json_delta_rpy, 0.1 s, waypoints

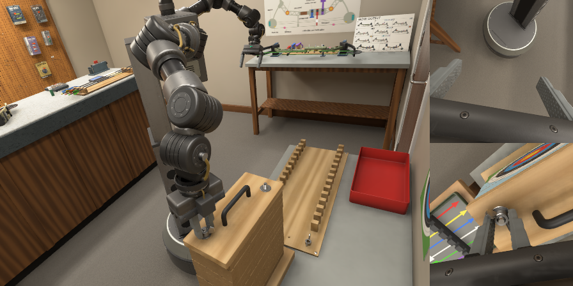R -105 -843 322, 0 0 -100, 95 31 0, 21. L 501 216 345, -44 -30 -85, -57 82 0, 110. Base. Camera -152 -1273 785, 20 84 -50, 94 -31 -14

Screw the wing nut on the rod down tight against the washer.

{"right": {"position": {"x": 2.2, "y": -0.1, "z": 25.3}, "rotation": {"roll": 0.0, "pitch": -0.1, "yaw": -0.6}, "grip": 0.31}, "left": {"position": {"x": 0.6, "y": -0.4, "z": 0.2}, "rotation": {"roll": 0.1, "pitch": -0.2, "yaw": -0.1}}}
